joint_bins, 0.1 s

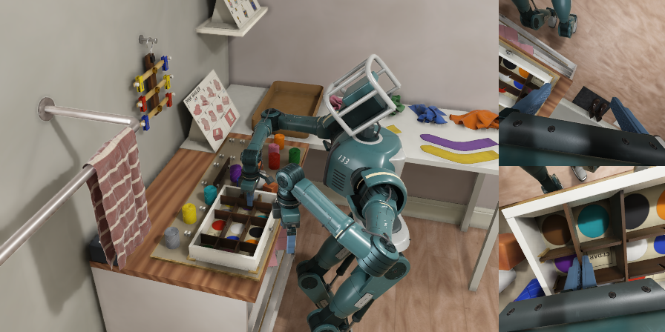R joints 81 39 -89 110 -98 88 -88, 416 -131 70, 0 0 -100, 36 93 0, 4. L joints 112 72 -82 115 -69 114 -132, 351 328 290, -1 -1 -100, 0 100 -1, 110. Torso joints 371. Base. Camera 561 1368 1210, -8 -84 -54, -100 9 0

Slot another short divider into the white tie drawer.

126 128 127 127 126 126 128 1 128 128 128 128 128 128 128 255 128 128 128 128
